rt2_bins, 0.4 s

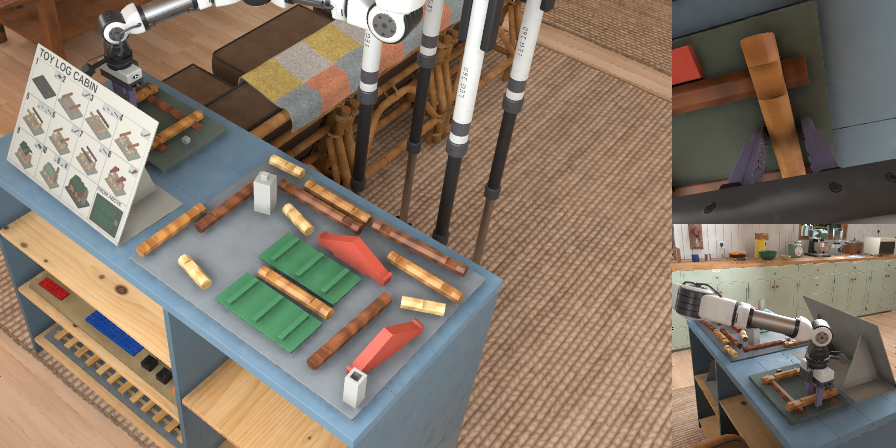R 661 -515 29, 0 2 -100, 5 -100 -2, 37. Base. Camera 1653 1036 1360, -55 -46 -70, -67 74 5

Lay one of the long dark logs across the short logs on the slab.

0 128 129 141 128 128 128 170 128 128 128
